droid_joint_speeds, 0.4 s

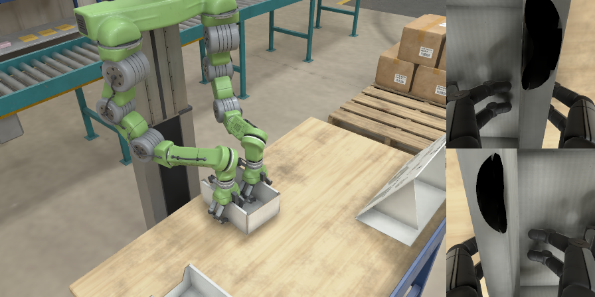R joints -22 -28 55 76 134 128 65, 390 -74 824, 0 0 -100, -1 100 0, 27, tips 19 -24 131, 18 19 131, -18 18 130, -18 -23 131. L joints -23 -26 49 81 133 130 67, 386 65 825, 1 -1 -100, -1 100 -1, 28, tips 19 23 129, 18 -21 129, -18 -21 129, -18 21 129. Torso joints 742. Base. Camera 1193 -727 1839, -64 52 -57, 66 75 -5

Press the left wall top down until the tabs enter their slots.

[0.00, 0.01, -0.01, 0.00, 0.01, -0.01, 0.01, 0.68, -0.003, 0.006, 0.000, 0.000, 0.006, 0.000, 0.000, 0.008, 0.000, 0.000, 0.005, 0.001, 0.00, 0.01, -0.02, -0.01, 0.01, -0.02, 0.01, 0.67, -0.002, -0.002, 0.002, 0.000, -0.005, 0.002, 0.000, -0.004, 0.000, 0.000, -0.003, 0.002, -0.002, 0.000, 0.000, 0.000]
